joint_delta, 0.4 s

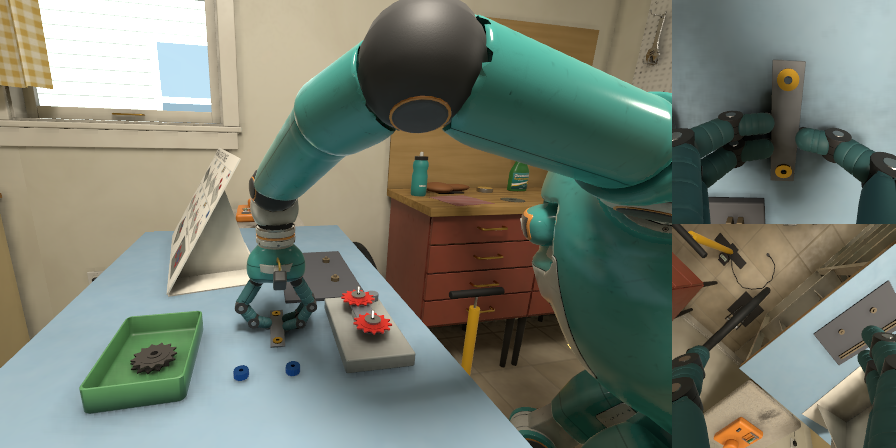R joints 135 64 -67 87 116 -115 -29, 478 -167 341, 0 0 -100, 0 100 0, 126, tips 0 -75 146, 12 74 147, -12 74 147. L joints 122 73 -114 93 -73 62 73, 543 305 3, 0 0 -100, 82 58 0, 16, tips 0 18 129, 12 -15 131, -12 -15 131. Torso joints 401. Base. Camera 253 725 318, 40 -88 -26, -91 -42 3

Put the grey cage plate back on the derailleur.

R500501500501500500501500 L535523513518510542503485t500497499i500502500m500502499 B500500500
